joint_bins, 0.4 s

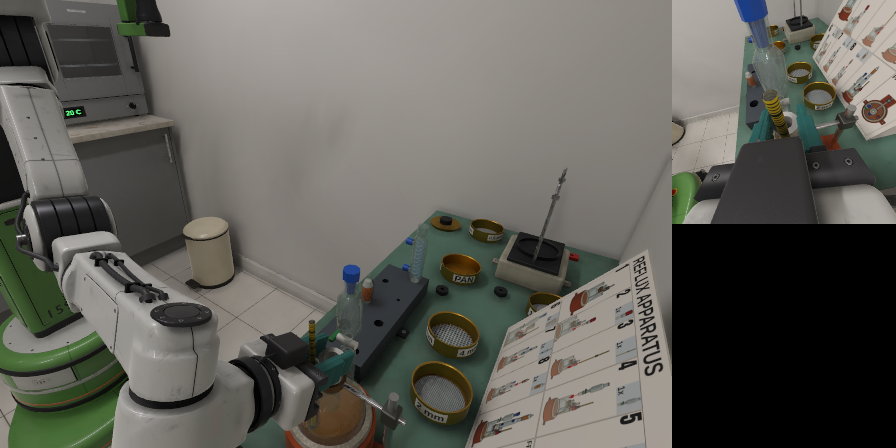R joints 20 49 -14 52 78 -95 -81, 977 26 182, 12 91 -39, 99 -13 0, 35. Torso joints 506. Base. Camera 1154 -251 553, -47 75 -47, 84 54 2

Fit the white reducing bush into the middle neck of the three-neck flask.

128 128 128 128 128 128 128 131 128 128 128 128
